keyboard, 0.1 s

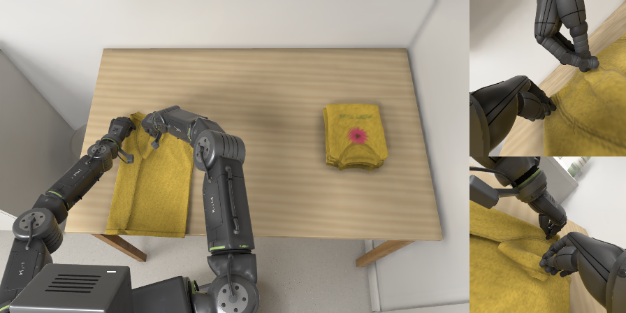R -308 1113 581, 0 100 0, -83 0 56, 0, tips 12 49 101, 18 38 102, 3 36 102, -10 39 102, -24 41 92. L -395 1137 623, 11 88 46, -20 47 -86, 0, tips 11 -47 100, 17 -38 104, 2 -38 105, -11 -38 102, -23 -39 91. Base. Camera 1952, -3 91 41, 100 4 0

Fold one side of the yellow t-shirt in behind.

R> f4 thumb 0 0 -1 index -1 -1 -1
